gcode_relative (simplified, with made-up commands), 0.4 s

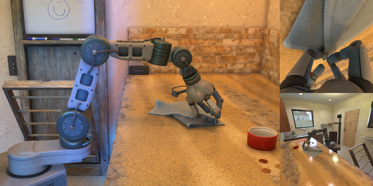R 586 -410 1099, 40 -31 -87, 77 -41 49, 6, tips 0 -10 156, 20 0 125, 0 14 156, -20 0 125. Camera -441 -1071 1526, 67 69 -27, 71 -70 0

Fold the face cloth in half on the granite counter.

G91 G1 X0.0 Y0.0 Z0.0 A0.0 B0.0 C0.0 S32.9
M100 (thumb) 0.0 -9.8 1.6
M100 (middle) 0.0 7.0 0.8
